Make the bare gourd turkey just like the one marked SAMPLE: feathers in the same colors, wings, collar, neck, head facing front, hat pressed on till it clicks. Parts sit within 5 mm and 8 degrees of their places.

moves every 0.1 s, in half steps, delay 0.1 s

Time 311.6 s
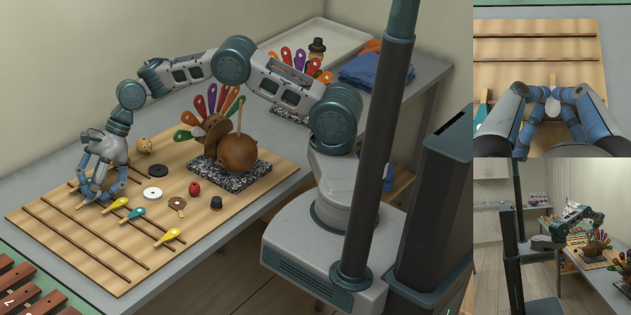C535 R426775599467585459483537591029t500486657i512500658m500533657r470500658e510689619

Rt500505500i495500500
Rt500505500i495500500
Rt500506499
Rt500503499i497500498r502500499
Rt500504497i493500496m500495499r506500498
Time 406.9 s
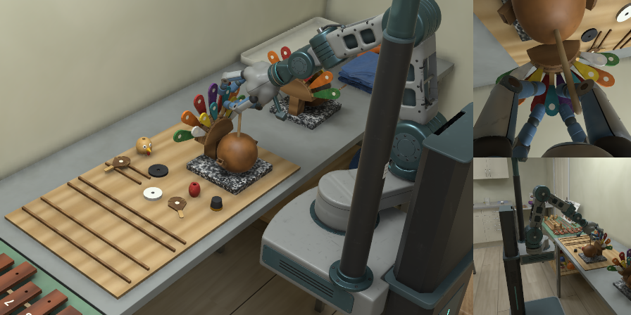C535 R509731650434564541427434486039t500471657i522500658m500529657r471500657e599646590

R497502499t500493500i503500499
R497504497
R494506496498500501500
R497506497
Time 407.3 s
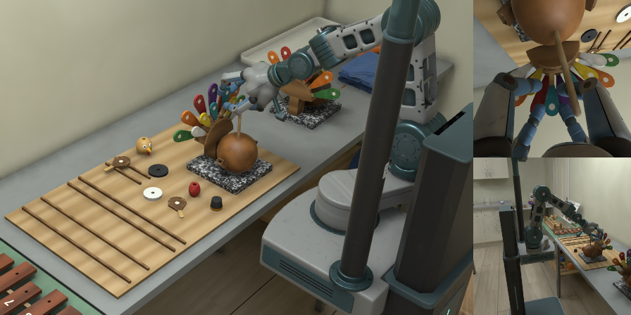C535 R509732650434564540427433486046t500464657i525500657m500529657r471500657e599646590

R497506499
R500506500
R499508498
R499510498
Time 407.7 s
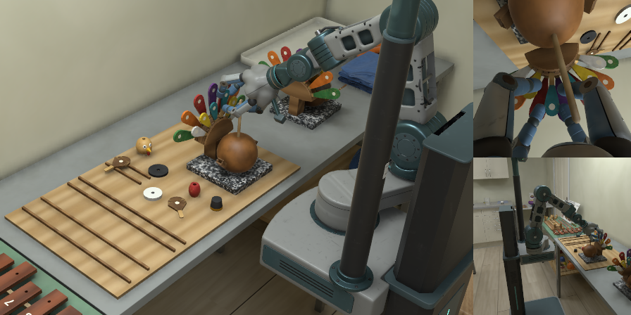C535 R509733650434564540427433486046t500464657i525500657m500529657r471500657e598647591

R499510498
R499508498
R497508499
R497510499
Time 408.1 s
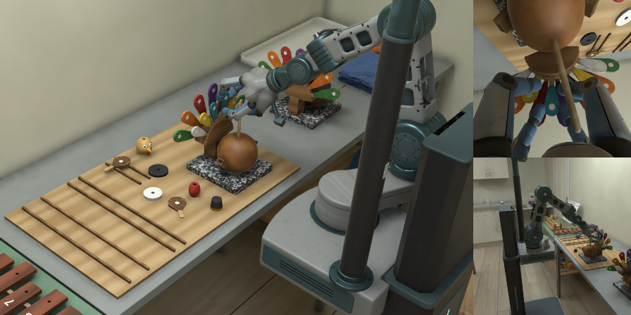C535 R508735649434564540427433486046t500464657i525500657m500529657r471500657e597647592

R499510498
R499510498
R499510498
R497510499
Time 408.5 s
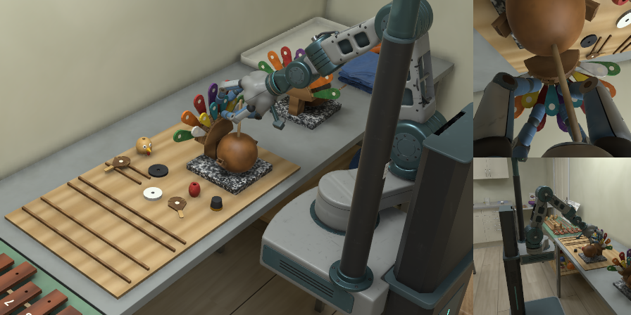C535 R508737649434564540427433486046t500464657i525500657m500529657r471500657e596647592

R499508498
hold
hold
hold
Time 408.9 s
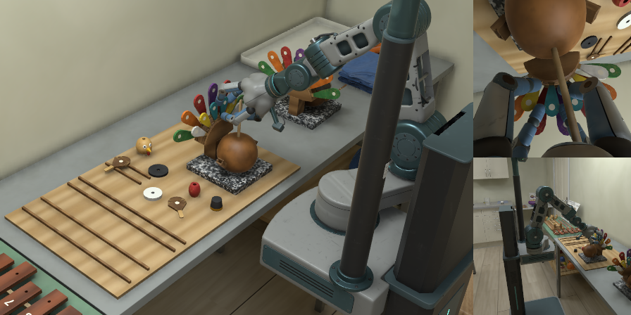C535 R508738649434564540427433486046t500464657i525500657m500529657r470500657e595648593

Rt500494501i502500500m500496499r504500499
Rt500498501i501500500m500499500r501500500
Rt500499500m500501500r499500500
Rt500500499i503500500m500503500r497500500
R501494502t500497499i505500500m500505499r495500499
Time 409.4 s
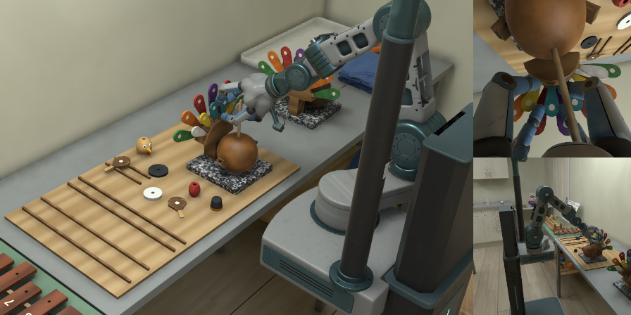C535 R508738649434564540427433486050t500461657i527500657m500530658r468500658e595648593

R501484504t500500499m500504500
R502466506t500502500i504500500m500505500r496500500
R503448508499500498500i509500500m500506500r495500500
R496424506490502491500t500501501
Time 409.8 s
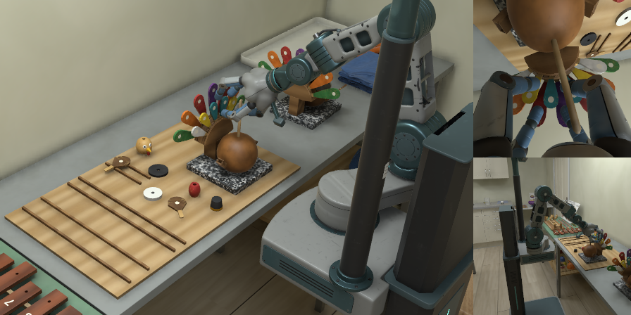C535 R509732650435564540427434486055t500462656i533500657m500536657r464500657e599646591

R485408499480506482500
R467418484473510472500t500499501r499500500
R448442463466514466500
R436470442463516462500
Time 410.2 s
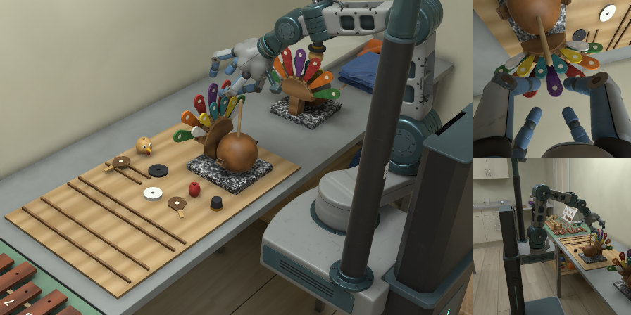C535 R503716646450581530415447503059t500461658i539500657m500539657r461500657e597645593

R433492428465518462500
R436512419469516462500e389520534
R439530414472516465500e387526524
R448544415478514470500e395528515
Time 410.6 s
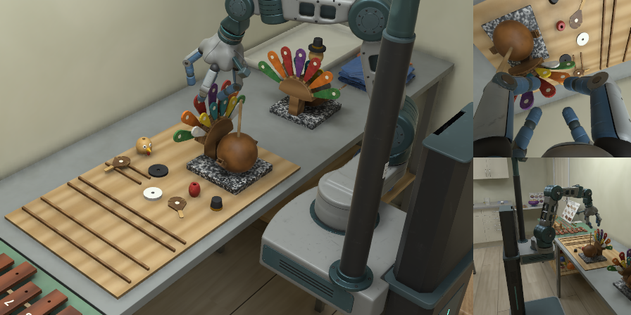C535 R491718629477596514406474523059t500461658i539500657m500539657r461500657e575649601

R453554419482512473500
R459562423483510476500
R466570429484508480500
R473578437488506485500
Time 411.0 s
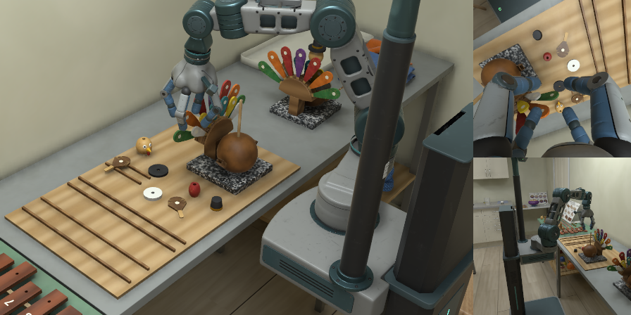C535 R483731613495600503406495533059t500461658i539500657m500539657r461500657e557655602

R479586444492504490500
R485594452
R489598464
R493600475e471536489
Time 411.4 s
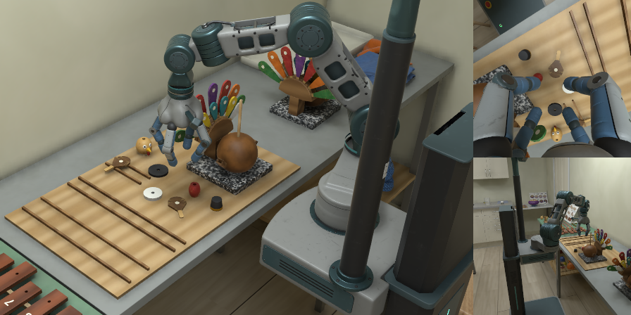C535 R480750602501600500406501535059t500461658i539500657m500539657r461500657e547660601

R496598484
R497580492
R499556498
R500530500
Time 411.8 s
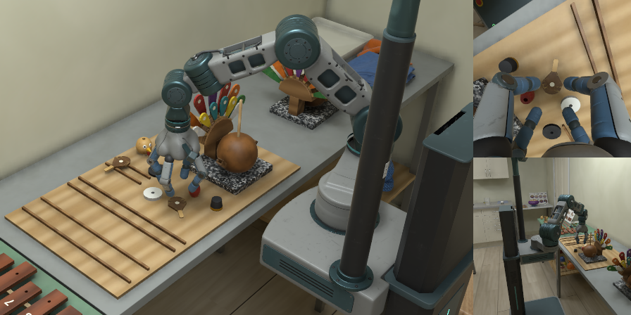C535 R479767600501600500406501534059t500461658i539500657m500539657r461500657e542667599

hold
R500500500500500500500
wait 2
R500502500t500511500i489500500m500489500r511500500
R501506502t500503499i496500499m500496499r504500499
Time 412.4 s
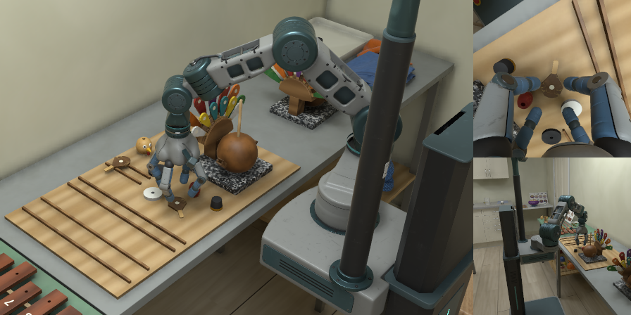C535 R479768600500600500406500534059t500461658i539500657m500539657r461500657e541667599

R501510502t500504500i496500500m500497500r503500500
R501512502t500505500i495500500m500496500r505500500
R500512500500502500500t500504501i496500501m500497501r504500501
R498512501t500505500i496500500m500496500
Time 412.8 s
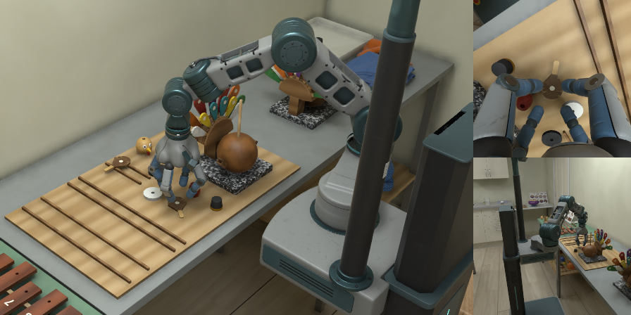C535 R479771600500600500406500535045t500469658i532500657m500533657r468500657e541668600

R499512503i499500500m500499500r501500500
R501512502t500506498i493500498m500493498r507500498
R500512500501500502500t500501500i499500500m500497500r502500500
R500510500t500499500i499500500
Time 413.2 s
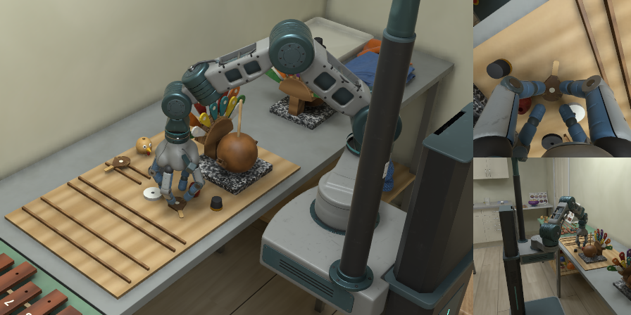C535 R479773600500600500406500535036t500474657i527500657m500528657r472500657e540669600

R501510502m500501501
R501512502
R500512500
R499512498
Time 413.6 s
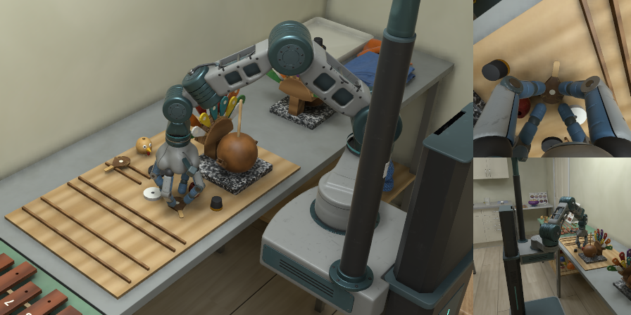C535 R479776601500600500406500535037t500472657i527500657m500528657r472500658e539670600

R500512500
R500512500
R500510500
R500500500
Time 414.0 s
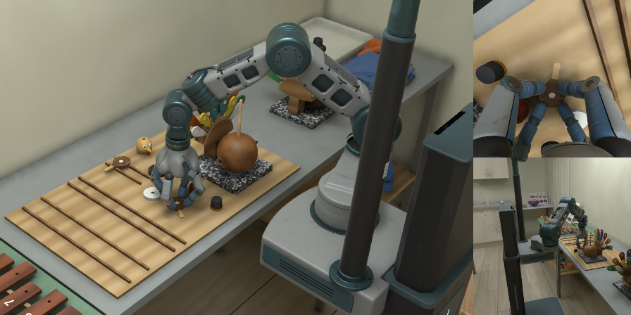C535 R479778600500600500406500535037t500472657i527500657m500528657r472500658e538671600

Ri501500501
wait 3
Ri501500500
Rt500504500i496500500m500495500
Rt500505500i495500500
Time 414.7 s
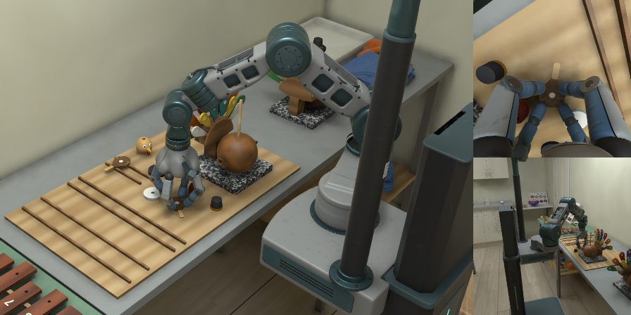C535 R479777600500600500406500535037t500472657i527500657m500528657r472500658e538671600

R498500501t500502500m500495500
Rt500498500i494500500m500501500
R501502502i494500500
Rt500498500i494500500
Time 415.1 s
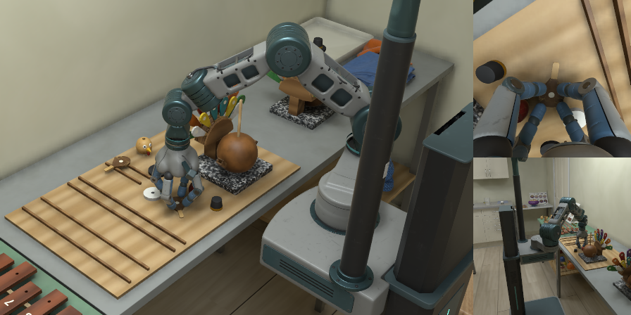C535 R478777600499600500406500535034t500473658i523500658m500525658r472500658e538671600

Rt500503499i496500498m500495499r504500499
Rt500508497i489500494m500487495r511500495
Rt500512495i483500491m500481492r518500492
Rt500511495i482500490m500483492r518500492
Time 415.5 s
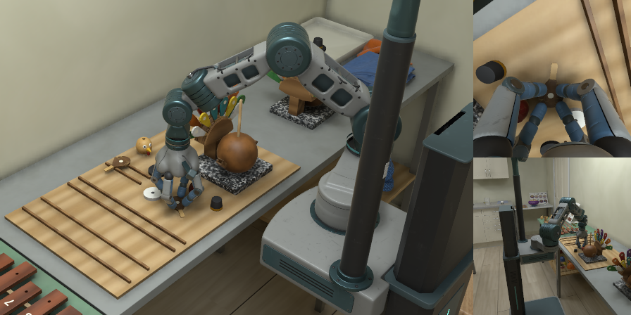C535 R479777600499600500406500535027t500476656i522500657m500521656r474500657e538671600

Rm500484492
Rt500510496
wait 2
R500480500
R497454499500502500500
R486432484500514500500t500506497i487500494m500489495r512500495
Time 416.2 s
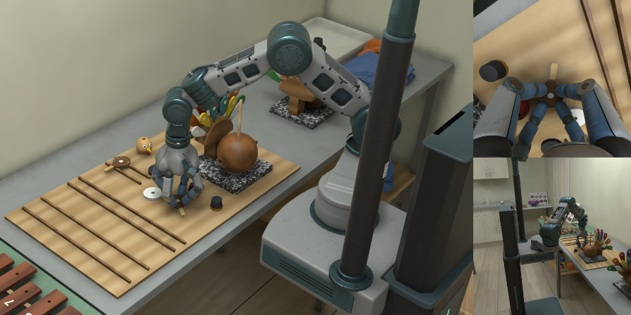C535 R478773600499600500407500536027t500476656i522500657m500521656r474500657e540669600

R471428466500528500500
R452444445500538500500t500508497i486500493m500488494r514500494
R439466431499544498500t500509496i484500492m500486493r516500493
R434484424499548498500t500510496i482500491m500484492r518500492e447526472
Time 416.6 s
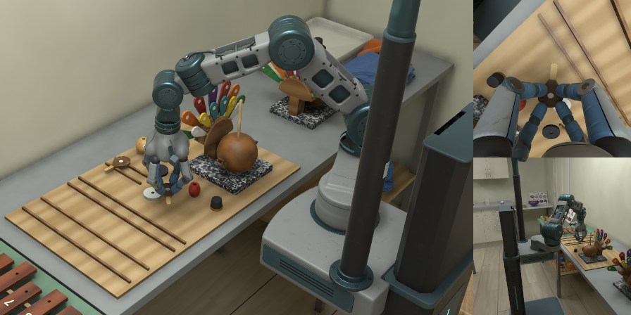C535 R470761590500600500419500558027t500476656i522500657m500521656r474500657e536667596

R431492423500548500500e444530469
R435494421500546500500e437528468
R434498424500548500500e435530466
R435508426500550500500e434536465
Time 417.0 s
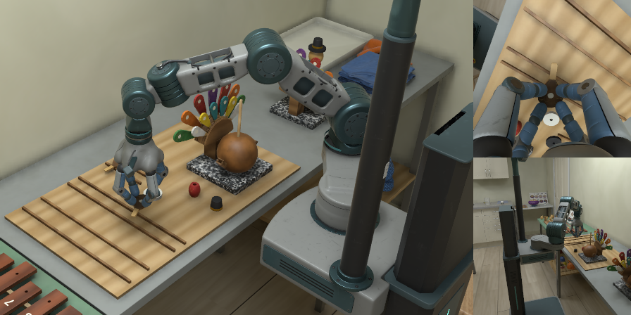C535 R455759573501600500444500583027t500476656i522500657m500521656r474500657e523673589

R440520428501550502500e437540461
R451544441501548502500
R463566458499542503500
R482566479499526503500
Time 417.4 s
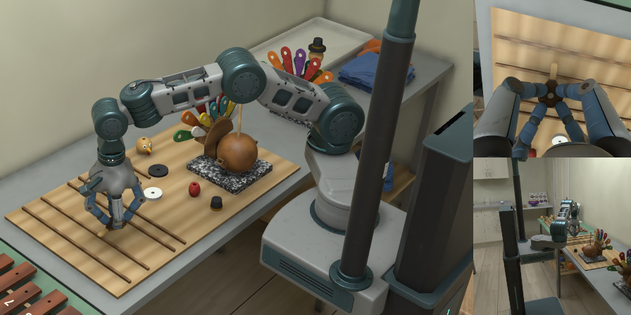C535 R445768561501600500476500597027t500476656i522500657m500521656r474500657e510682582

R494552496
R501528502
Rt500508497i485500493m500487494r515500494
Rt500506498i487500494m500489495r512500495
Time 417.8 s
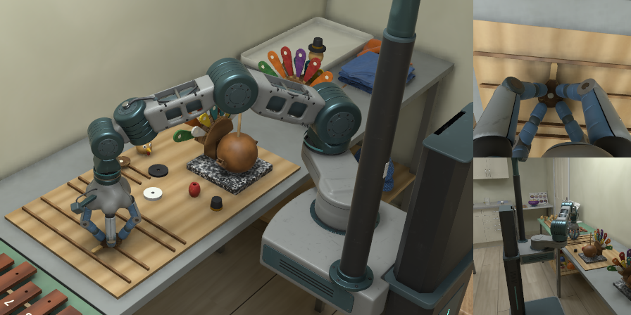C535 R444775560500600500480500598027t500476656i522500657m500521656r474500657e509685581

hold
hold
Rt500503498i491500495m500493496r508500496
R500500500500502500500t500490500i508500499m500510500r493500499
R500494500t500475502i527500501m500528502r477500501
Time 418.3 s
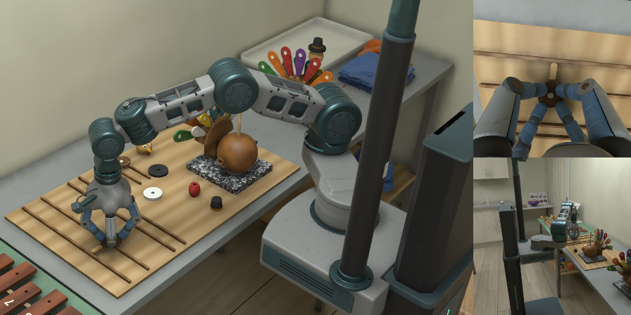C535 R444775560500600500480500598028t500475656i522500657m500521656r474500656e509685581

R500484500500500500500t500470502i534500501m500534502r471500501
R500472500497498503500
R500462500490500508500
R501458502478504516500
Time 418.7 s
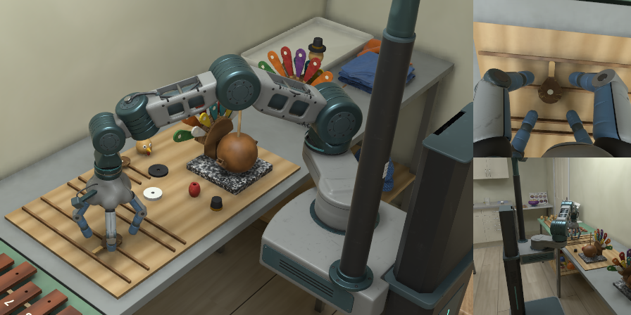C535 R444770560497600497480502598089t500446658i554500658m500553658r447500658e511682583

R504462505467504525500
R505470502460504530500e569480556
R504474501458506530500r499500500e567494550
R502482499456506531500e555500546
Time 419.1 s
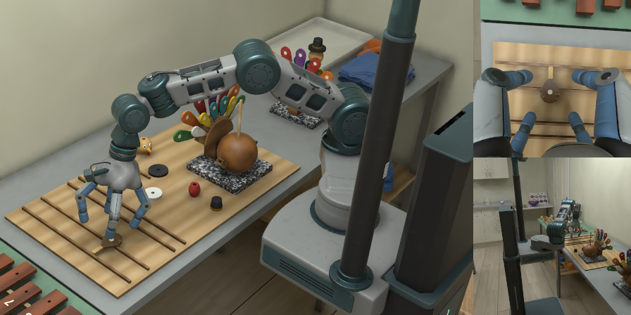C535 R444763559477593473481523595091t500445658i556500658m500555658r445500657e524678593

R502490499456504531500
R502500499455504529500
R502510499459504528500
R501524502471502519500
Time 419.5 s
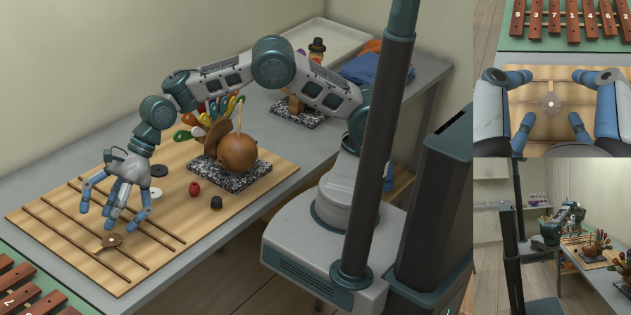C535 R444761558460577450478544587091t500445658i556500658m500555658r445500657e531679599

R501532502483502511500
R501524502
hold
hold
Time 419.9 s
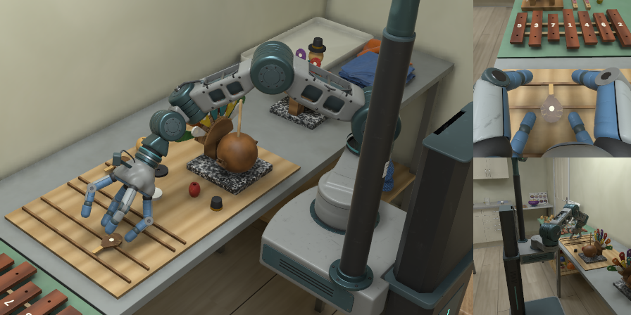C535 R444766558454568443475552582091t500445658i556500658m500555658r445500657e531684603

hold
R499518498500496500500t500505500i495500500m500495500r505500500
R499532496500492500500
R499534498t500505500i495500500m500495500r505500500
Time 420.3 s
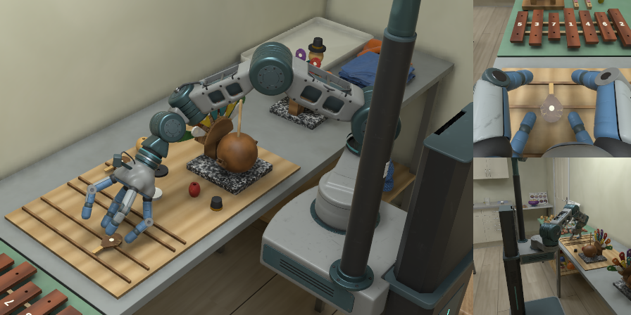C535 R444769558456568442473552581085t500448658i553500658m500552658r448500657e529686604

R500524500t500506500i495500500m500495500r505500500
R500512500t500506500i495500500m500495500r505500500
Rt500506500i495500500m500495500r505500500
Rt500506499i495500500m500495500r505500500
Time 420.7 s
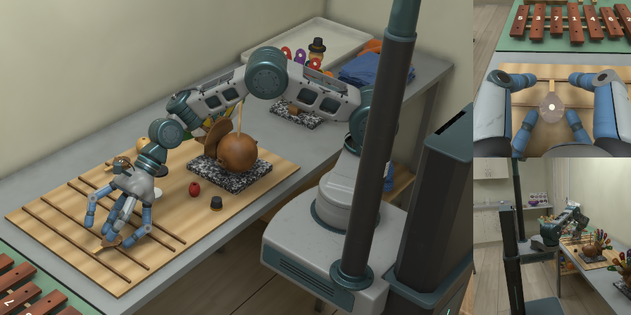C535 R444772558456568442472552581073t500455658i548500658m500547658r453500657e528688604

R499504498498500501500t500506499i495500500m500495500r505500500
Rt500506500i494500500m500495500r505500500
Rt500505500i494500500m500495500r505500500
Rt500505500i494500500m500499500r500500501
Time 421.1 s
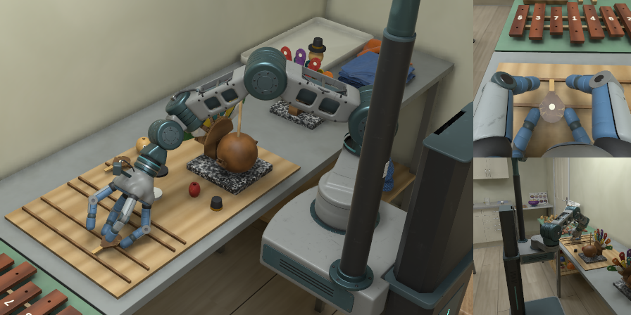C535 R444773558456568441472552581062t500462658i541500658m500542658r458500657e528689604

Rt500505500i494500500r499500500
Rt500505500i494500500
Rt500505500i494500500
Rt500505500i494500500
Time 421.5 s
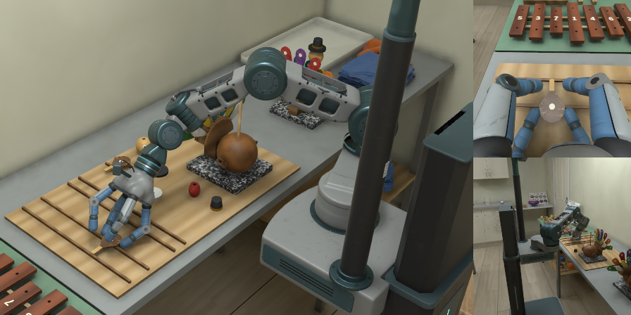C535 R444773558456568441472552581056t500468657i535500658m500543658r457500658e528689604

Rt500505500i494500500
Rt500505500i494500500
Rt500505500i494500500
Rt500505500i494500500
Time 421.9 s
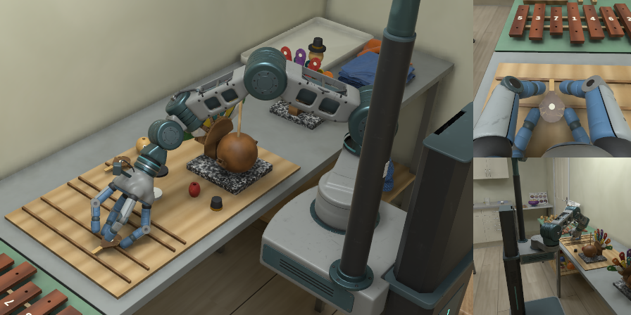C535 R443773558456568441472552581050t500474657i528500658m500543658r457500658e528689604

Rt500505500i494500500
Rt500505500i494500500
Rt500505500i494500500
Rt500505500i494500500
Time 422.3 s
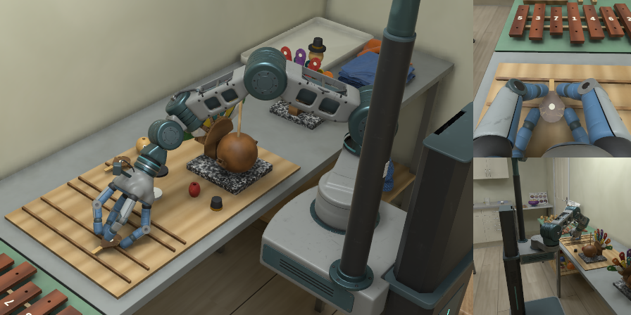C535 R443773558456568441472552581045t500479658i522500658m500543658r457500658e528689604

Rt500505500i494500500
Rt500505500i494500500
Rt500505500i494500500
Rt500505500i494500500
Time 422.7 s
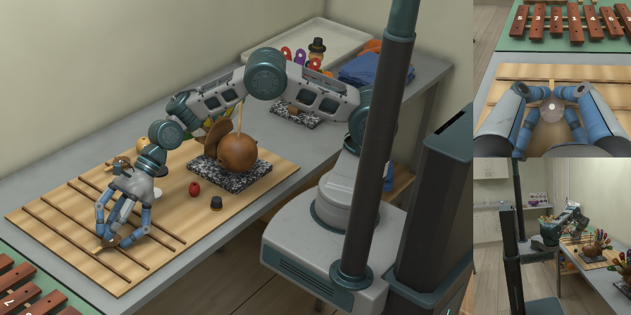C535 R443773558456568441472552581038t500486658i515500658m500543658r457500658e528689604

Rt500505500i494500500
Rt500505500i494500500
Rt500506500i494500499
Rt500503498i495500497m500495499r504500499
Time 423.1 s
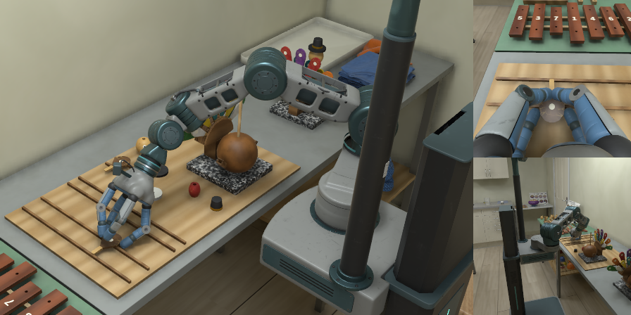C535 R443773558456568441472552581034t500490659i511500659m500543658r457500658e528689604

Rt500503497i494500496m500494499r506500499
Rt500505497i491500496m500492499r508500499
hold
Ri493500497
Ri493500496
